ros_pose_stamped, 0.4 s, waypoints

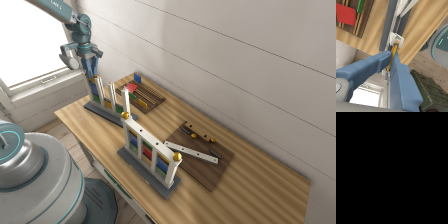R 472 156 981, -4 0 -100, -99 -13 4, 3. Base. Camera 91 -517 1500, 60 32 -73, 56 -82 11
pose: {position: {x: 0.4723, y: 0.1557, z: 0.9810}, orientation: {x: 0.750, y: -0.661, z: -0.012, w: 0.014}}
gripper: {position: 0.0026}
base: {forward: 0.0000, left: 0.0000, turn_left: 0.000}

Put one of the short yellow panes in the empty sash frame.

pose: {position: {x: 0.4724, y: 0.1556, z: 0.9714}, orientation: {x: 0.751, y: -0.661, z: -0.011, w: 0.013}}
gripper: {position: 0.0000}
